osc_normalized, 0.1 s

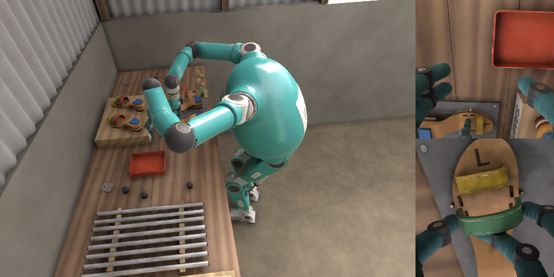R 424 44 67, 0 0 -100, 21 -98 0, 39, tips 0 -36 145, 12 46 146, -12 -6 142. L 385 294 200, -1 0 -100, 95 32 -1, 73, tips 0 46 145, 12 -44 146, -12 -44 147. Base. Camera -45 1010 956, 21 -67 -71, -97 -25 -4

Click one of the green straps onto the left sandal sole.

[0.027, 0.019, -0.026, 0.008, -0.010, -0.001, 0.63, 0.000, 0.000, 0.000, 0.000, 0.000, 0.000, 0.000, 0.000, 0.000, 0.000, 0.000, 0.000, 0.000, 0.000, 0.000, -0.15, 0.000, 0.000, 0.000, 0.000, 0.000, 0.000, 0.000, 0.000, 0.000, 0.000, 0.000, 0.000]
